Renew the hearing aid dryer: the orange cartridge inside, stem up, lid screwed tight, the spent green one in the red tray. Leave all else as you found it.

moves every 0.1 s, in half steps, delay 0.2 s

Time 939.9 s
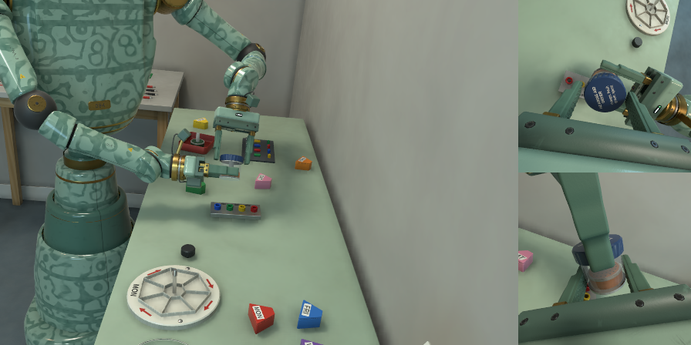C526 R500642538600503502503443418051e380610531 L496636543499582443401490487069e502594647

hold
hold
L498500500501480514500e492510501
L498500500502460528500
L498500500501438544500
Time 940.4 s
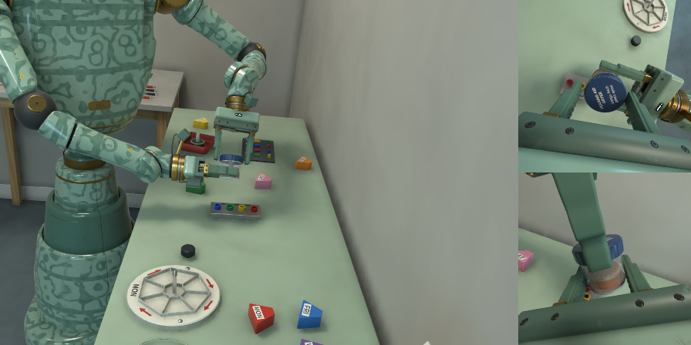C526 R500642538600503502504443418051e380609531 L496636543499582442401490487069e502594647

L500498500502422554500
L500498502502416558500e484522499
L500498500502414560500
L500500500502414560500
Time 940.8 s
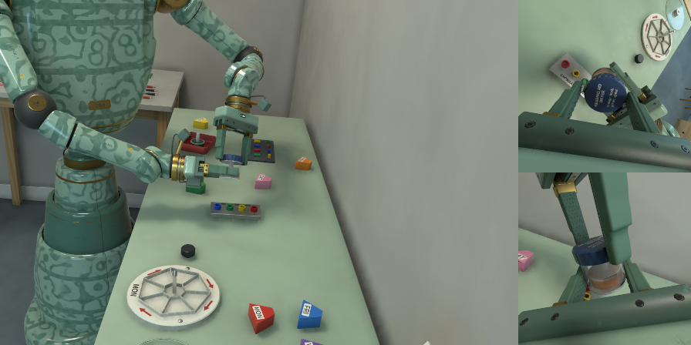C526 R500642538600503503504443418051e380609531 L496636543499582443427461445069e500596647

L500500500502414560500
L500500502502414560500e480524498
L498498500502414560500
L498500500502414560500
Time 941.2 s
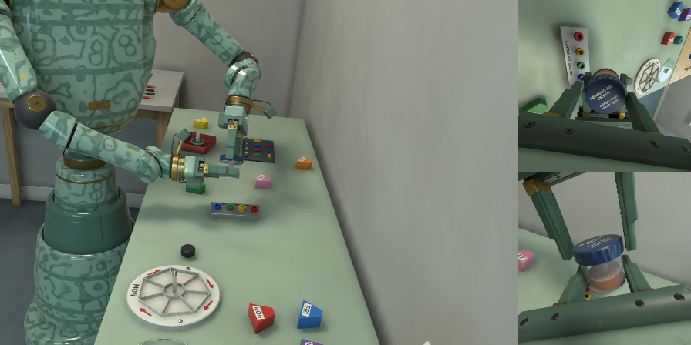C526 R500642538600503502504443418051e380609531 L497636544499582442495443418069e496601647

L498500500502414560500
L498500500502414560500e477524494
L498498500502414560500
L498498500502414560500
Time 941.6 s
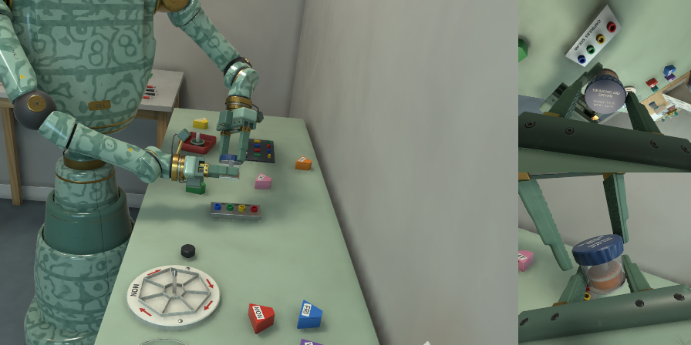C526 R500642538600503502504443418051e380610531 L496636544499582442565457438069e492605646

L500498500502414560500e473522490
L500500500502414560500
L498500500502414560500
L498500500502414560500e473524488
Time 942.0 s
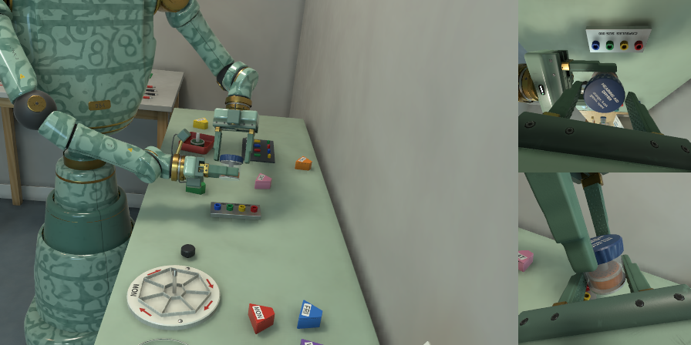C526 R500642538600503502504443418051e380610531 L496636544499582442600495492069e487610645

L500498500502414560500
L498498500502414560500
L498498500502414560500e471520484
L498498498502416560500
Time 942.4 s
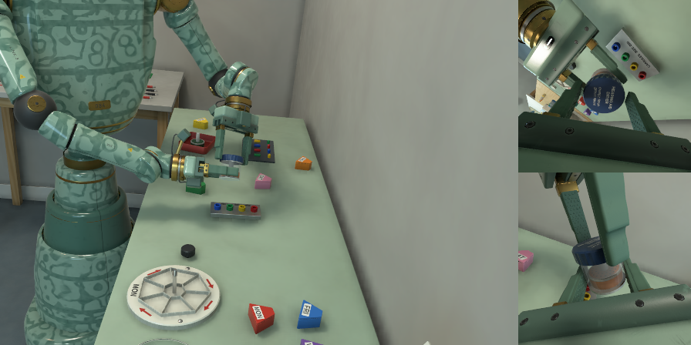C526 R500642538600503502504443418051e380610531 L496636544499582443578536551069e482615642

L500498498502414560500
L500498498500414560500e466520480
L500500500500414560500
L500500500502414560500
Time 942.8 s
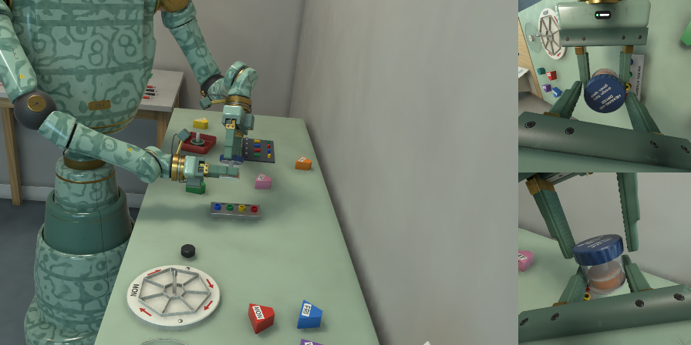C526 R500642538600503502504443418051e380609531 L496636543499582443512557581069e476619639

L500498500502418558500e466516474
L500498500502430548500
L498498500501446538460
L498498500502464524460
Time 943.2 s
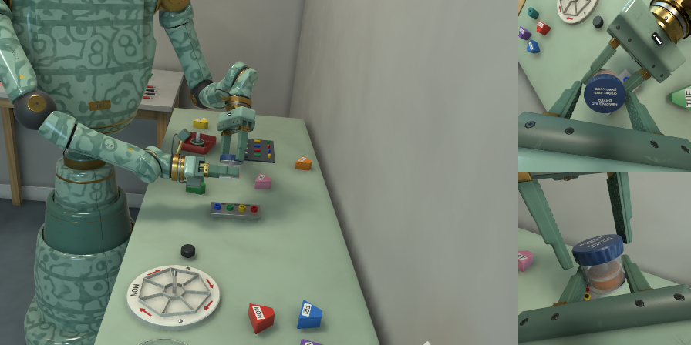C526 R500642538600503502504443418051e380610531 L496636543499582442442547567069e469623634

L500500500501480514460
L500500500500496502490
L500500500499510492490
L498500500501528480490
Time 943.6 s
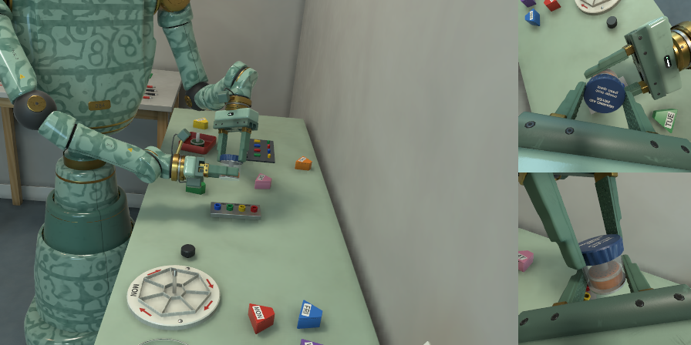C526 R500642538600503502504443418051e380610531 L496636543499582442422536552058e465624632

L500500500500544470500
L500500500499562456500
L500500500498576446500e528488520
L500500502498584440500
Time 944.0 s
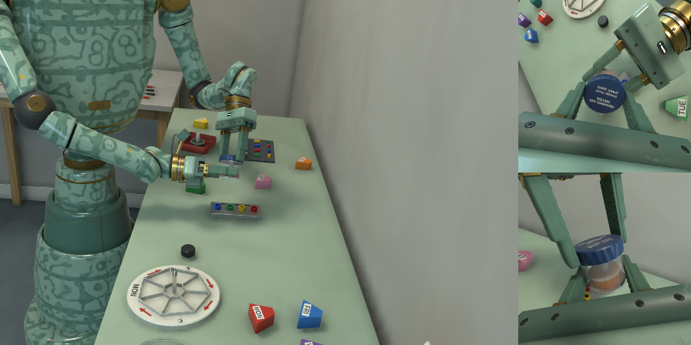C526 R500642538600503502504443418051e380610531 L496636543499582443443547568058e468623633

L500500500498586440500
L500500500498586440500e527482518
L500500500498586440500
L498500500497586438500
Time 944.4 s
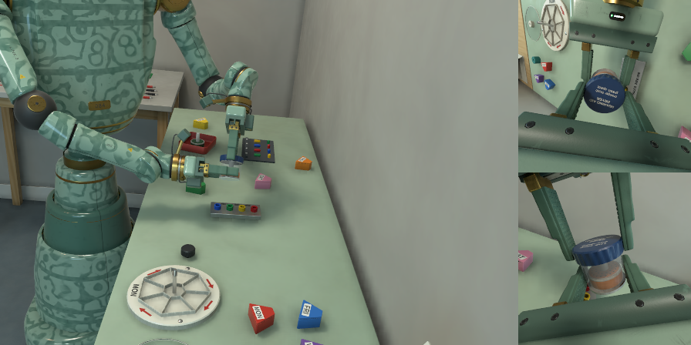C526 R500642538600503502504442418051e380610531 L496636543499582443514557581058e475620638

L500500500496586440500
L500500500496586440500e525482514
L500500500498586440500
L498500500498586440500
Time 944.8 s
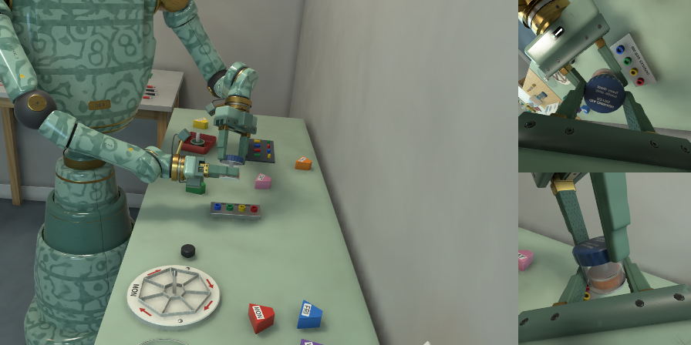C526 R500642538600503502504442419051e380609531 L496636543499582443579536550058e481615641

L498500500498586440500
L498500500498586440500e521482510
L500500500498586440500
L500500500498586440500
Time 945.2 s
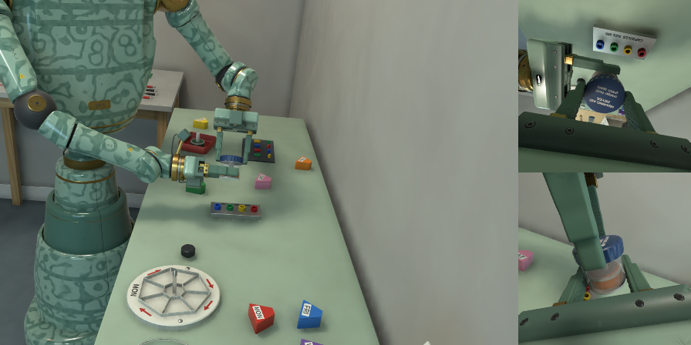C526 R500642538600503502504442418051e380609531 L496636543500582443598488483058e488610644

L500500500498588440500e521480508
L498500500498586442500
L498500500498586442500
L498500500498586440500
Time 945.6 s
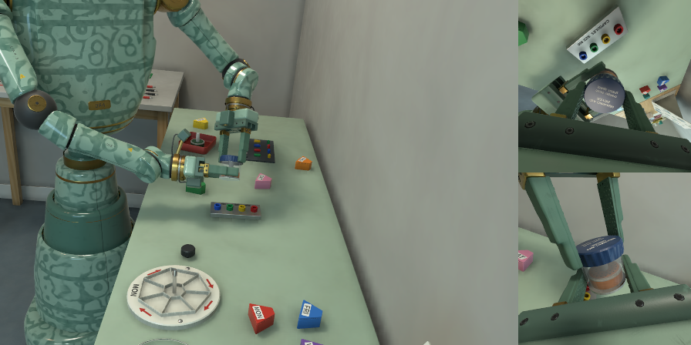C526 R500642538600503502504442418051e380609531 L496636543500582443564456437058e491606646

L500500502498588440500e516482505
L500500502498586440500
L498500500498586440500
L498500500498586440500
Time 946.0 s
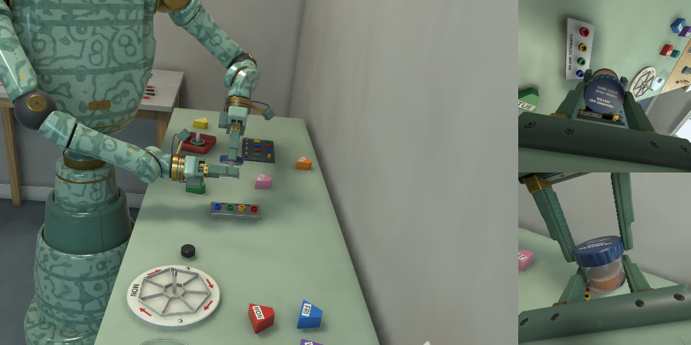C526 R500642539600503502504442418051e380609531 L497636543499582442493443418058e496602646

L498500500498586440500
L498500502498586440500
L498500502498584442500e510486501
L498500500498572452500
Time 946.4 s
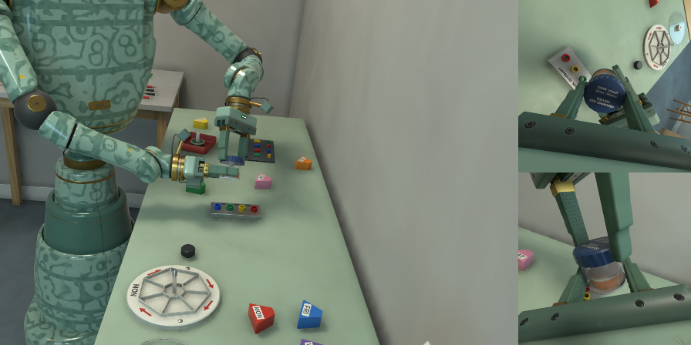C526 R500642539600503502504442419051e380610531 L496636543500582443426461445058e499597647

L498502500499554464511
L498500502499530480500
hold
hold
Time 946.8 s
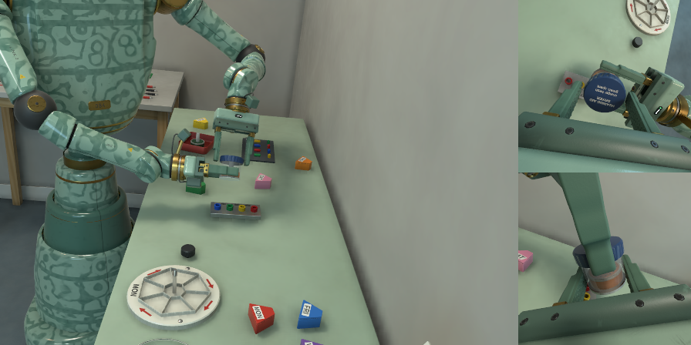C526 R500642538600503502503443418051e380610531 L496636543500582443401490487069e501595646

hold
hold
L500500500501480514500
L500500500502460528500
L500500500501438544500
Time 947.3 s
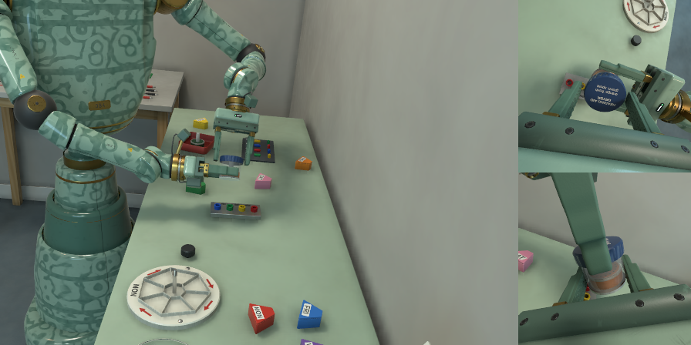C526 R500642538600503502504443418051e380610531 L496636543499582442401490487069e502594647

L500498500502422554500
L498498500502416558500e482522499
L498498500502414558500
L500500500502414560500
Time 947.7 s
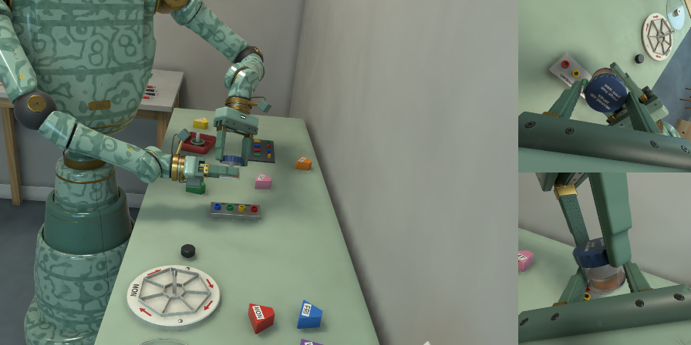C526 R500642538600503502504443418051e380610531 L496636543499582443427461445069e500596647

L500500500502414560500
L500500502502414560500e480524498
L498498500502414560500
L498498500502414560500
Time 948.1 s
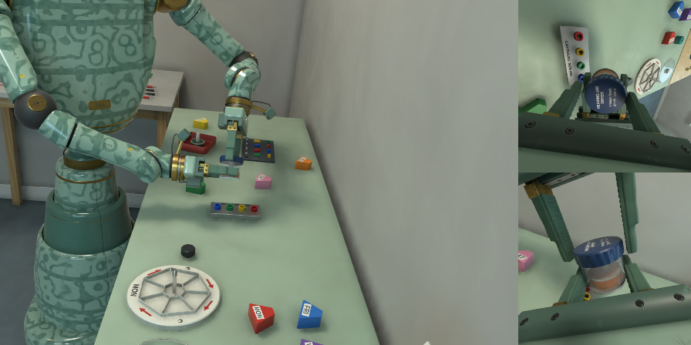C526 R500642538600503503504443418051e380609531 L496636543499582443504443418069e495602646

L500498500502412560500
L500500500502414560500e475526494
L498500500502414560500
L498500500502414560500
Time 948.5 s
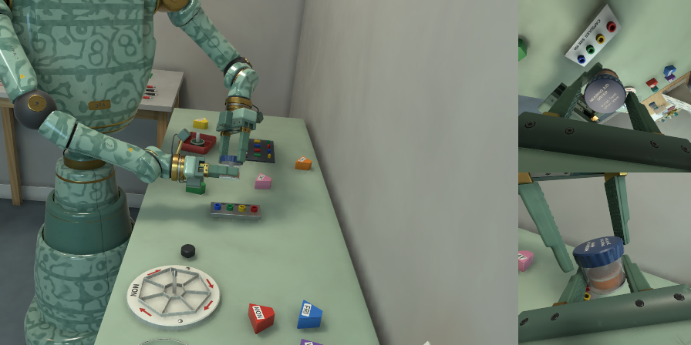C526 R500642538600503502504443418051e380609531 L496636543499582443572461443069e491607645

L498498500502414560500
L500498500502414560500e473524490
L498498500502414560500
L498500500502414560500
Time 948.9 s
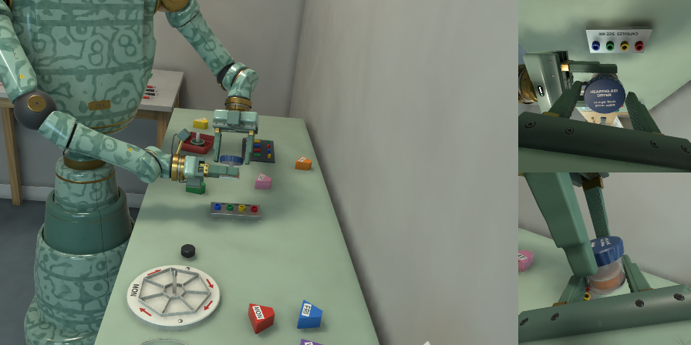C526 R500642538600503502504443418051e380609531 L496636543499582442600495492069e488610644

L500500500502414560500e471522486
L500498500502414560500
L498498498502414560500
L498498498502414560500e469520482
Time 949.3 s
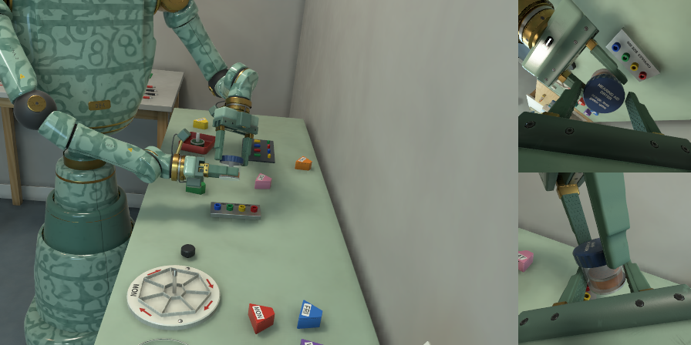C526 R500642538600503502504443418051e380610531 L496636543499582443578537551069e482615642

L500500500502414560500
L500500500502414560500
L500498500502414560500e464520479
L498498500502414560500
